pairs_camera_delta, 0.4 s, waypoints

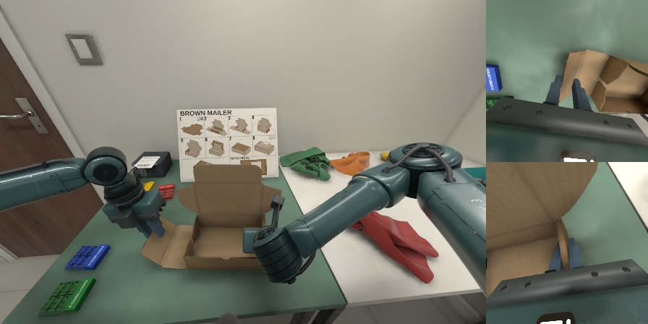R 57 201 457, 2 27 96, 100 1 -2, 9. L -228 181 419, 15 84 52, 99 -13 -9, 22. Base. Camera 432, 0 -85 -52

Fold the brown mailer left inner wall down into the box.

R: position x=+1 y=+8 z=+7 rotation rx=+2.8 ry=+0.2 rz=-0.1 grip=-9 | L: position x=-53 y=-1 z=+35 rotation rx=+13.7 ry=+5.2 rz=-16.4 grip=-22 | base forward=+0 left=+0 turn_left=+0.0
